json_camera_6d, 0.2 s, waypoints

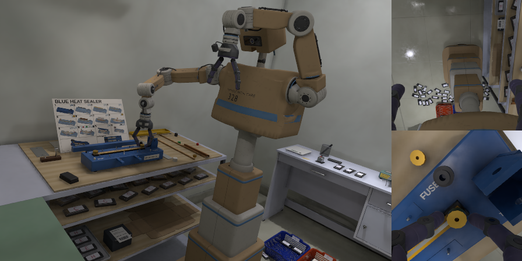R -298 77 1519, -15 96 26, 99 15 1, 30, tips 0 -24 146, 0 23 146. L 108 -187 1067, -14 96 25, -68 -28 68, 126, tips 0 75 146, 0 -74 147. Base. Camera 600, 15 -96 -25
{"right": {"position": [-0.298, 0.077, 1.519], "rotation": [0.026, -0.254, 0.967, 0.989, 0.149, 0.013], "gripper": 0.030, "thumb": [0.000, -0.024, 0.146], "index": [0.000, 0.023, 0.146]}, "left": {"position": [0.108, -0.187, 1.067], "rotation": [-0.719, 0.075, -0.691, -0.680, -0.283, 0.676], "gripper": 0.126, "thumb": [0.000, 0.075, 0.146], "index": [0.000, -0.074, 0.147]}, "base": [0.000, 0.000, 0.000]}

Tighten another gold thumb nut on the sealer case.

{"right": {"position": [-0.298, 0.078, 1.520], "rotation": [0.073, -0.247, 0.966, 0.987, 0.158, -0.034], "gripper": 0.016, "thumb": [0.000, -0.016, 0.146], "index": [0.000, 0.016, 0.146]}, "left": {"position": [0.108, -0.187, 1.067], "rotation": [-0.718, 0.074, -0.692, -0.680, -0.284, 0.676], "gripper": 0.126, "thumb": [0.000, 0.075, 0.146], "index": [0.000, -0.074, 0.147]}, "base": [0.000, 0.000, 0.000]}
